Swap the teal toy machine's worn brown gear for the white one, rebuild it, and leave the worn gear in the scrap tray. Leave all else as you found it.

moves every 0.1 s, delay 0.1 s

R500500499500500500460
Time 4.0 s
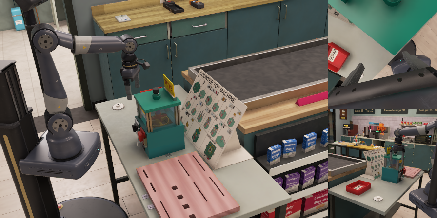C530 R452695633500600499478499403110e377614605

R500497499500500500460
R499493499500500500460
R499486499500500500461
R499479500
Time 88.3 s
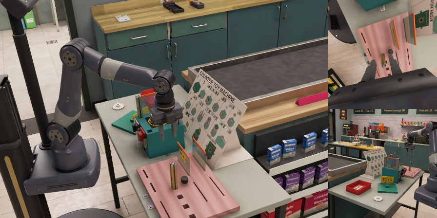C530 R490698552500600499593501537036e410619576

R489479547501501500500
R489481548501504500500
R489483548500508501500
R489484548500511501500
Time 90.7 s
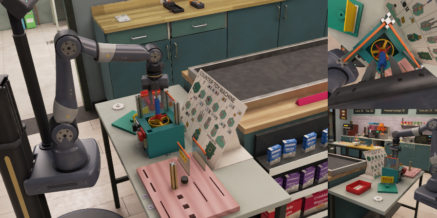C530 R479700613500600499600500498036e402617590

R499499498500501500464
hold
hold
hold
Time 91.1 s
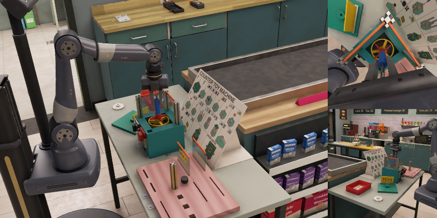C530 R479700613500600499600500497020e402616589

hold
hold
R500499499
R500494499
R500486500
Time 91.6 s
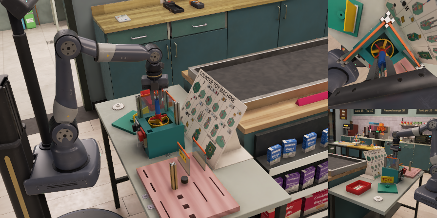C530 R479699613500600499600500497019e402616589

R499473500
R499461499
R500455499
R500453499
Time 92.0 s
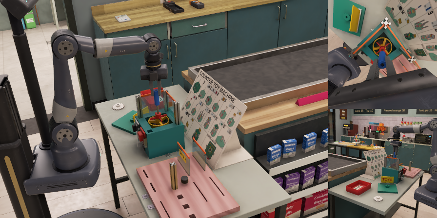C530 R479684613500600499600500497019e399616589

R500454499
R500456499
R502466495
R506477488
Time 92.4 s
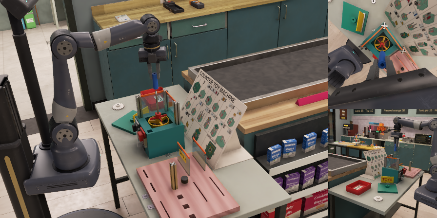C530 R479666612500600499600500497019e399616589

R514490476
R520501465
R524510458
R525516456
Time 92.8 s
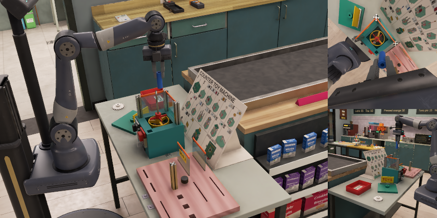C530 R487665599499600499600501497019e405617587

R525521456500500500500
R523522458
R523525458
R523526459
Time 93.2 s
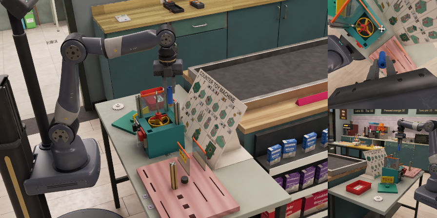C530 R496675580499600500600501497019e413619582

R523528460499501499500
R522529461500504499500
R521531463500507500500
R521533464500510500500
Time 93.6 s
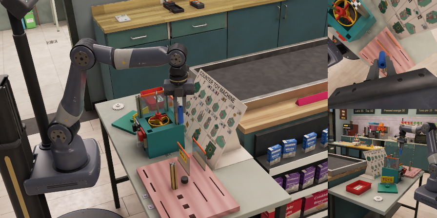C530 R506688563499600500600501491019e423624576

R520535465499511500500
R518535467499511499500
R517539469500511499500
R516541471500511500500
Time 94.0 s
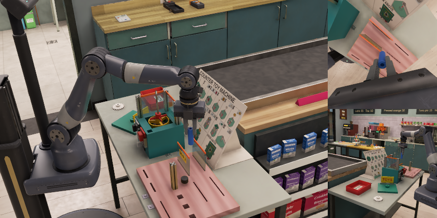C530 R513704548499600500597501475019e434631569

R514544475500511500500
R511546479499510499500
R507544486499508499500
R503540493500505500500
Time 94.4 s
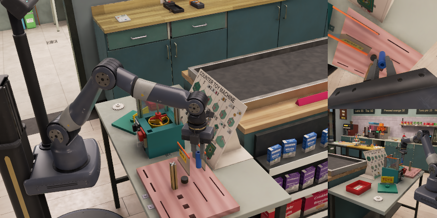C530 R518724539499600500592501461019e442640563

R501530497
R500521500
R499514501
R499511501
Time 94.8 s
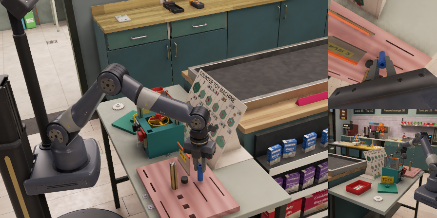C530 R519735538499600500591501459019e446643562

R499505500
hold
hold
R499501500500500500519
hold
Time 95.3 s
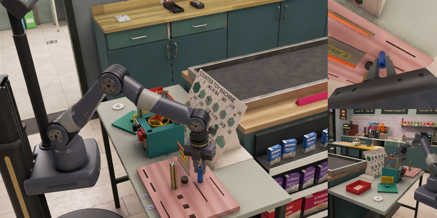C530 R519736538499600500591501460019e446644562

hold
hold
hold
hold
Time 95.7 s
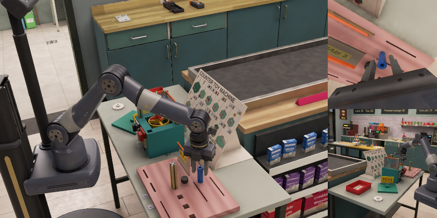C530 R519737538499600500591501460038e446644562

R499496500
R499490500
R499481500
R499471500
R496468505501500500504
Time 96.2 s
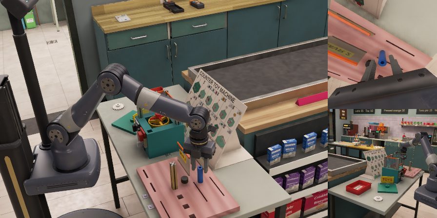C530 R519731538499600500591501460038e444641563

R489469514502500499500
R481474524505500498500
R475475533509500496500
R472479537512500495500
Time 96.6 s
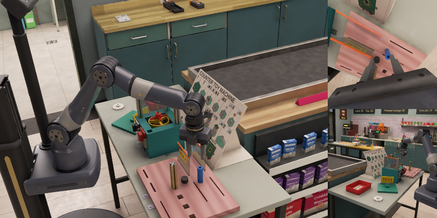C530 R513718546502600505591500459042e434632567

R470481540513500495500
R470484541513500496500
R470485542513500496500
R470487542513500495500
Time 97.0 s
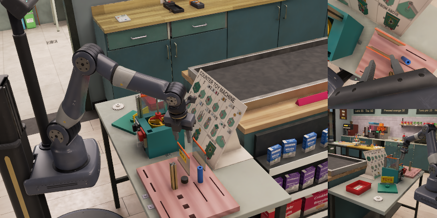C530 R502711564510597523591500459042e419622573

R470488543514500495500
R471490543514500495500
R472492544513500495500
R471493545513500495500
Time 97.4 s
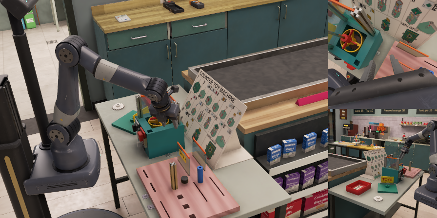C530 R490706584518589541591500459042e404617578

R473495544513499496500
R475499544512499496500
R480504542509500497500
R488510535505500498500
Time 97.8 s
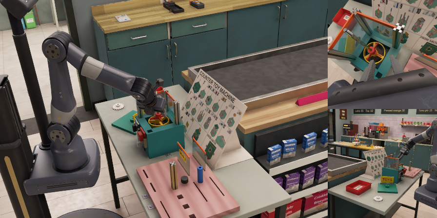C530 R479706603524579556591500459042e393615582

R498516525
R503517518501500500500
R504514512
R502508506
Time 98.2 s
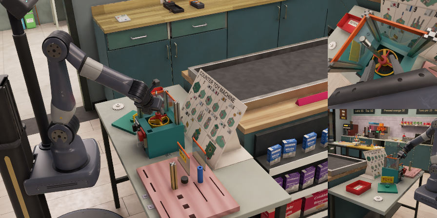C530 R479712614525577558591501459042e397615583

R501503502
hold
hold
R499500499
R499500499500500500460
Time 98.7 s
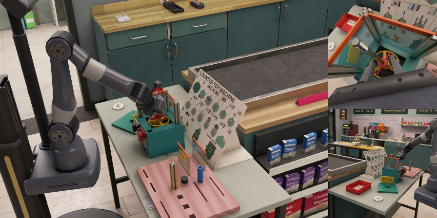C530 R479713615525577558591501459042e398615583

R499500499500500500460
R500500500500500500460
R500500500
hold
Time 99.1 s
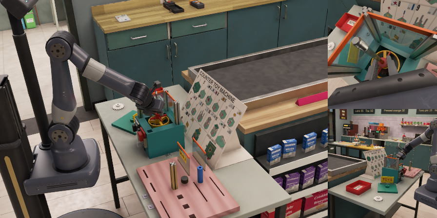C530 R479713615525577558591501459025e398615583

hold
R499499499
R499494499
R500486500
R500473500
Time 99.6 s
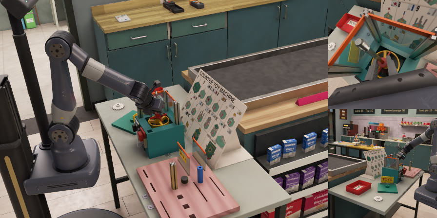C530 R479711615525577558591501459025e396615583

R500461500
R500455500
R500452500
R500452499
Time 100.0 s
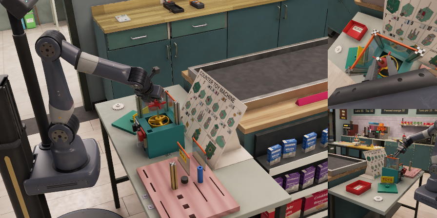C530 R479692615526577558591500459025e387614583

R500453499
R501459498
R505463496
R516472488
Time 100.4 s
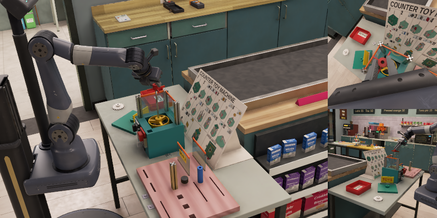C530 R480674614526577558591500459025e382614583

R527480478500502500500
R536491471501505500500
R540499468501506500500
R541507467500507500500
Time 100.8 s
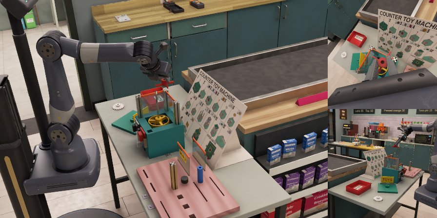C530 R494669602528577557589501454025e395615581

R540512467499508500500
R539517468500508499500
R537520469500508499500
R537522469500508500500
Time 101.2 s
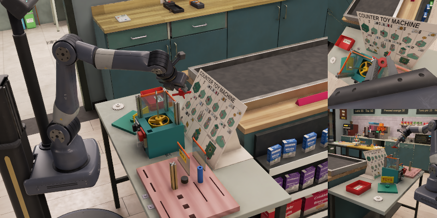C530 R511676587535577553583501444025e409618576

R536524470500508500500
R534527472500508499500
R534529472499508499500
R533531473499508500500
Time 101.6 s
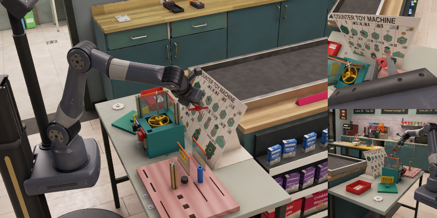C530 R526688574541577549576501435025e423625570

R532531474500508500500
R530532475500508499500
R530534475500508499500
R529536475500508500500
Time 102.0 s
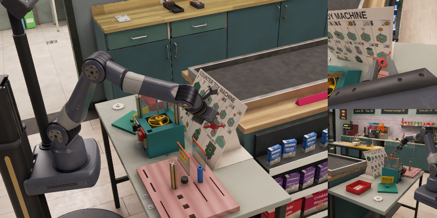C530 R539702562546577544568501427025e436634564

R528537476500508500500
R527537478500507499500
R526539479500507499500
R525541479499508500500
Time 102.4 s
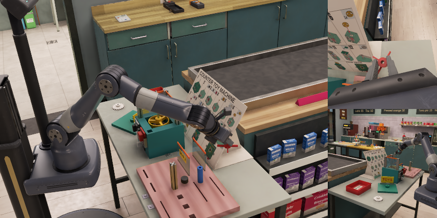C530 R551719552550577539560501420025e447646558

R523541480499508500500
R520543483500506499500
R517544485500504499500
R512540490
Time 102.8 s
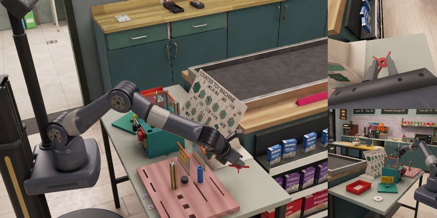C530 R560739544554577534552501415025e456661553

R506531495500501500500
R500520499
R499512500
R499505500
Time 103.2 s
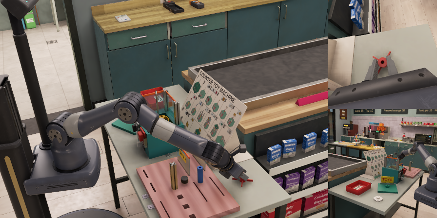C530 R562749542554577533552501414025e459668551

hold
R499500501
hold
R499500501500500500517
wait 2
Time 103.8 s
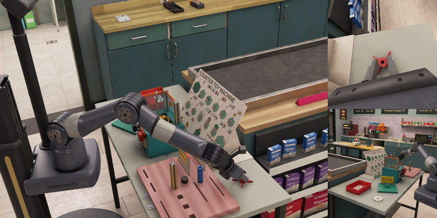C530 R562750542554577533552501414036e459668551

hold
R498498500
R496494498
R492488495
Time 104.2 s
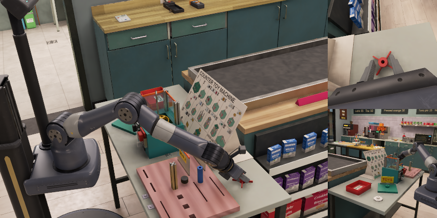C530 R561749542554577533552501414042e459667551

R485479495
R478471496500499500504
R472466503500495500500
R467463511500492500500
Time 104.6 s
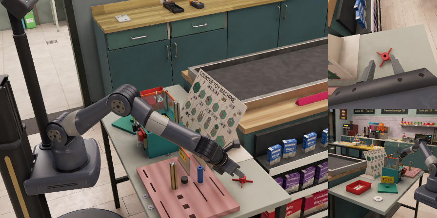C530 R552738542553577535554501416046e452655552

R465463517500490500500
R464465519500488500500
R463468522500488500500
R462469525500488500500
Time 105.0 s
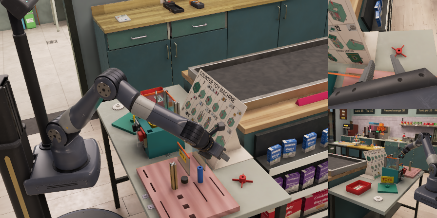C530 R537723550547577543567500426046e440640556

R461472527500488501500
R462475527500488501500
R461477529500488500500
R460479531500487500500
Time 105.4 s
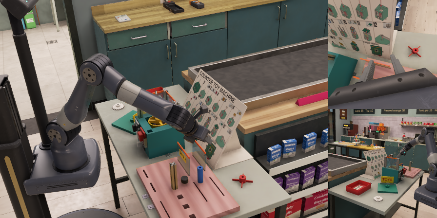C530 R521712563539577550579500438046e429629563

R459482532500487500500
R460485532501488501500
R459488534501489501500
R460492534500490500500
